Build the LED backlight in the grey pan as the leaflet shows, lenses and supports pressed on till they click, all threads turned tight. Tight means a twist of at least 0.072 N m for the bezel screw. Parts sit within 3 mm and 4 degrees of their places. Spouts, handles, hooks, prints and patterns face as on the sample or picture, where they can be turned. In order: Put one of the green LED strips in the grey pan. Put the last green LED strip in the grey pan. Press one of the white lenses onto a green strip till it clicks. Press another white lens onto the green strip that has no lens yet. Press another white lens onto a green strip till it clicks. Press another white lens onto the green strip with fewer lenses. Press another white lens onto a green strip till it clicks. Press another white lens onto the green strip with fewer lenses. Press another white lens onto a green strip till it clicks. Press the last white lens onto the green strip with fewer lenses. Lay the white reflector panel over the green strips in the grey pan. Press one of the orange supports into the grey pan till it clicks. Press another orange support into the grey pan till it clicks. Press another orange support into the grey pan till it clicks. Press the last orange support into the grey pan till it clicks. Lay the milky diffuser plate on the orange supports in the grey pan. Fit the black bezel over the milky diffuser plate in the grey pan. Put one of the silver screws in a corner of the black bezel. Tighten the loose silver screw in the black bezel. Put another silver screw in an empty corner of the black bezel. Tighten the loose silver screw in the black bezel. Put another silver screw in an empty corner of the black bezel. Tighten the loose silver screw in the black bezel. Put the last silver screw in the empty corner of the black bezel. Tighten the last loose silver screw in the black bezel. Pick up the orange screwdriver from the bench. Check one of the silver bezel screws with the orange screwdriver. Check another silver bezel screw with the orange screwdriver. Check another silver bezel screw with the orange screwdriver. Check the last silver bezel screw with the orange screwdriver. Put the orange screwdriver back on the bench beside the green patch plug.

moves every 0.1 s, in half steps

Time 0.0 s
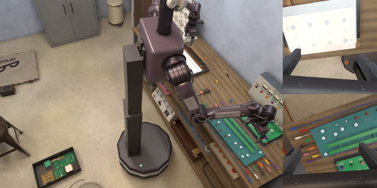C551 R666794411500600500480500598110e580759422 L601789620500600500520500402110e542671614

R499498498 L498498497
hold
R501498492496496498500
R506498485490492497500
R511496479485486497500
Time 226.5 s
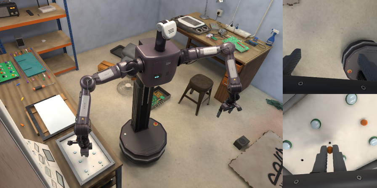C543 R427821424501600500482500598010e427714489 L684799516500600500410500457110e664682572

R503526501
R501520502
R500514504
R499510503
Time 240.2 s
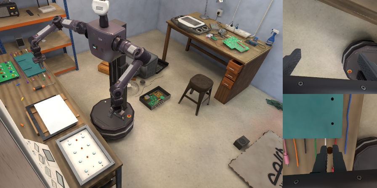C543 R268815651500600500569500572010e319711692 L473799484500600500417500556110e511682529

R527498459500484500500
R516500481
hold
hold
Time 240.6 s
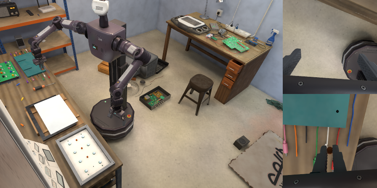C543 R272815645500600500564500577010e319712691 L473799484500600500417500556110e511682529

hold
B500501501
R503498501 B503503505
B507509512
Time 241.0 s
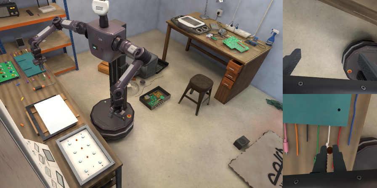C543 R272815643500600500563500578010e319712690 L475799484500600500417500555110e512682529

B512515522
B517522531
B522528540
B526534547
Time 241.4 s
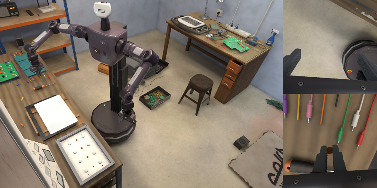C543 R277815612500600500554500584010e318712668 L495799475500600500412500547110e525682525

B530538554
B532542560
B534547566
B537551571
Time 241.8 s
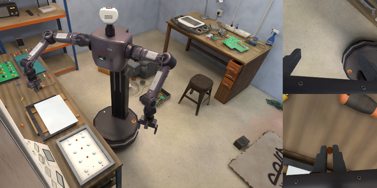C543 R293816558500600500537500593010e323712624 L534799466500600500404500529110e552682520

B539553575
B540554577
B540556578
L502498504 B541557578
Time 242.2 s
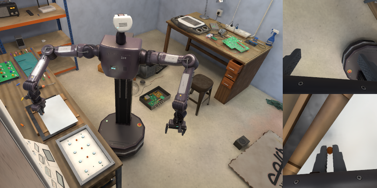C543 R328815497500600500514500599010e341712569 L584799464500600500400500505110e588682522

B540556578
B539554577
B538553574
B537550570
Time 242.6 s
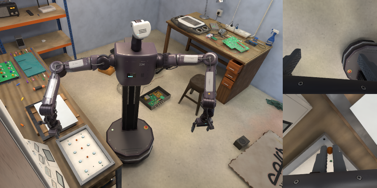C543 R375815448500600500491500600010e372712520 L632799475500600500402500482110e623682533

B534546565
B531542559
B528537553
B525532546
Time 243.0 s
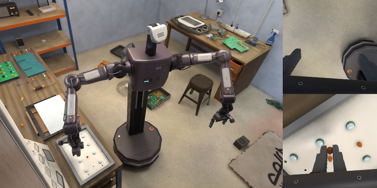C543 R418815419499600500474500596010e403712487 L666800491500600500406500465110e648682546

B521526538
B517521530
B512514521
B506508512
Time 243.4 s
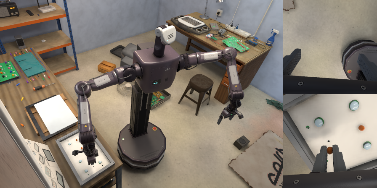C543 R440815408499600500466500594010e422712472 L681800500499600500410499457110e660682555

R494500502499500498500
hold
R496500502
hold
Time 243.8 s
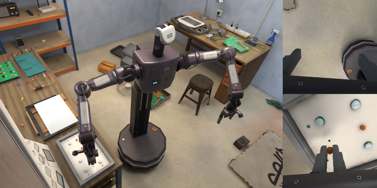C543 R439815408500600500466500594010e423712472 L680799500500600500410500457110e661682556

hold
hold
hold
hold
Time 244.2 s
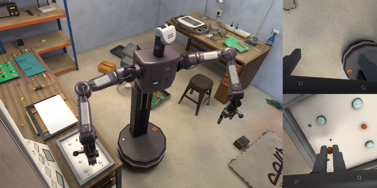C543 R440815407500600500465500594010e423712472 L681799500500600500410500457110e661682555

hold
hold
R499512503
R500522504
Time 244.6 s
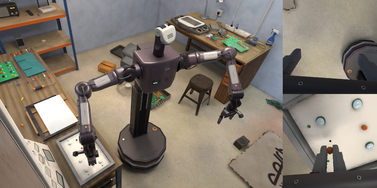C543 R440817408500600500465500594010e424713471 L681799500500600500410500457110e661682555

R502516504
hold
hold
hold
hold
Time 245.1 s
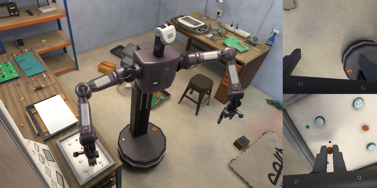C543 R440818408500600500465500594010e424714471 L681799500500600500410500457110e661682555

R498514501
R498528501
R499528503
R499518503
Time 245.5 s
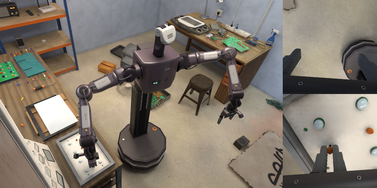C543 R440824407500600500466500594010e425717470 L681799500500600500410500457110e661682555

R499514503
R502512504
R502512504
R499512503
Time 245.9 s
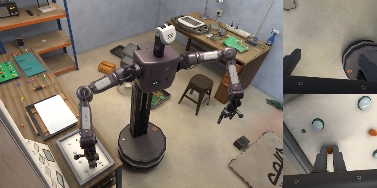C543 R440826408500600500466500594010e426718470 L681799500500600500410500457110e661682556

R499510503
R499514503
R499520503
R499522503
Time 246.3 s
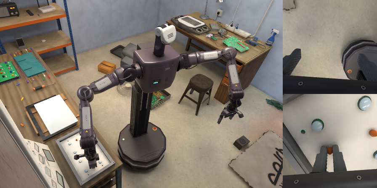C543 R440827408500600500466500594011e426719470 L681800501500600500410500457110e661682555

R501522502
hold
hold
R499510503
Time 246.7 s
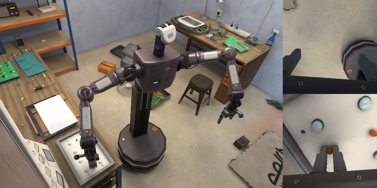C543 R440827408500600500466500594011e426720469 L681800501500600500410500457110e661682555

R499500503500498500511
R499498503
R501498502500500500500
hold
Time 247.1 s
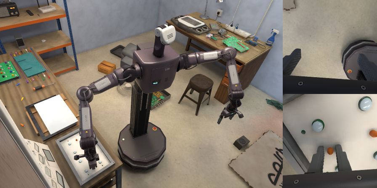C543 R440827407500600500465500594022e426719470 L681799500500600500410500457110e661682555

R501494502
R499478503
R499460503
R499452503
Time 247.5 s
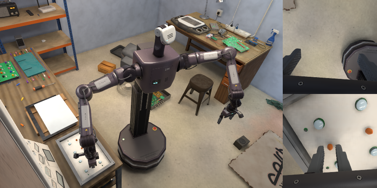C543 R440821408500600500465500594022e425716470 L681799500500600500410500457110e661682556

R501456502
R501472502
hold
hold
hold
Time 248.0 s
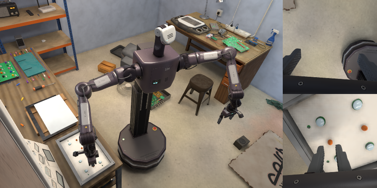C543 R440817407500600500465500594022e424713471 L681799500500600500410500457110e661682555

B500500498
B499502491
B498504481
R500498504 B497506470
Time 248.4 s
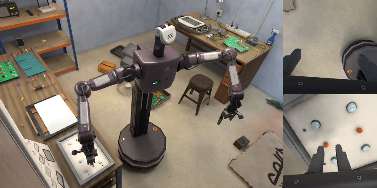C543 R436817411500600500468500595022e422713475 L680799496500600500409500460110e661682553

B496508461
B495509452
B494511445
B494512438
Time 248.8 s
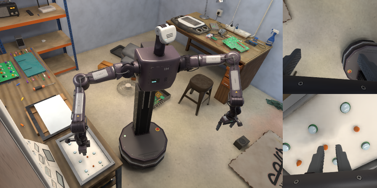C543 R420817429500600500482500598022e415713495 L673799480500600500404500473110e663682538

B494514432
B493514427
B493515424
B493516422
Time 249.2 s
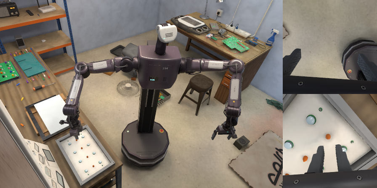C543 R401817462500600500504500600022e411713527 L659799455500600500400500495110e662682514

B492516422
B492515422
B493515424
B493515427
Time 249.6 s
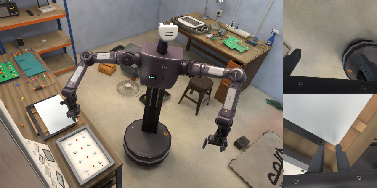C543 R390817496500600500525500597022e414713562 L641799436500600500401500516110e654682489

B493514432
B494512438
B495511444
B495509452
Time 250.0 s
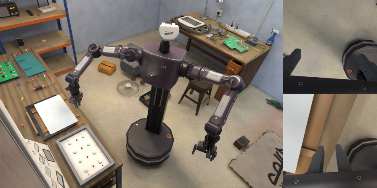C543 R386817534500600500546500589022e422713589 L617799419500600500407500537110e644682471

B496507461
B497506470
B498504480
B499502490
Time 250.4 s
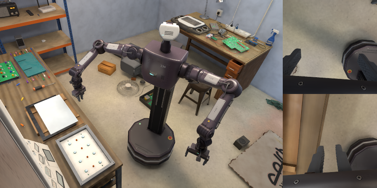C543 R387817551500600500554500584022e428713602 L606799414500600500411500546110e638682463

hold
hold
hold
hold
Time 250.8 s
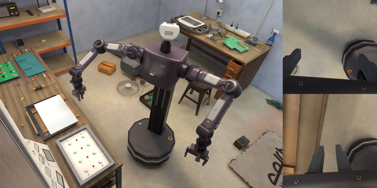C543 R387817551500600500554500584022e428713602 L605799414500600500412500547110e638682463

R501498502498500501504
R497498497494502507500
R491498493490504513500
R483498490483508518500
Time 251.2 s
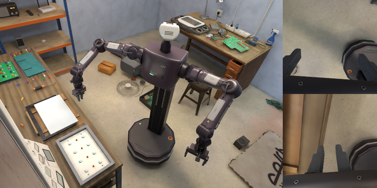C543 R386817550495600496555506583022e429710604 L605799414500600500412500547110e638682463

R476496484477510522500
R474494483476510525500
R475494482474510526500
R475494482474508526500
